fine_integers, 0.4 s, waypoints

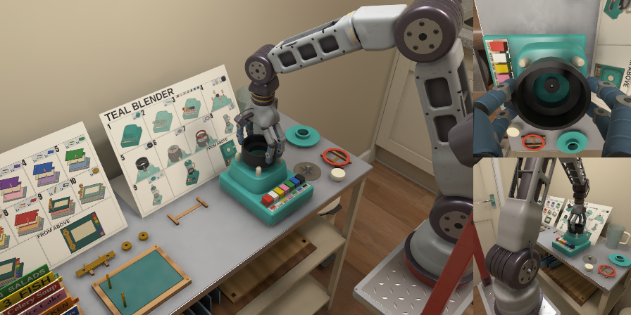R 811 145 153, 0 -1 -100, 100 0 0, 88, tips 19 -53 147, 18 51 147, -18 51 147, -18 -53 147. Base. Camera 139 881 924, 56 -54 -63, -68 -73 2
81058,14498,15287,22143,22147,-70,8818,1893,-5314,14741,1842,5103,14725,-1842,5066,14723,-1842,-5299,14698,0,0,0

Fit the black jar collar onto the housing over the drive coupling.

81063,14520,14021,22270,22211,20,7315,1871,-3680,14711,1842,2309,14487,-1842,2213,14420,-1842,-2135,14409,37,-2,0
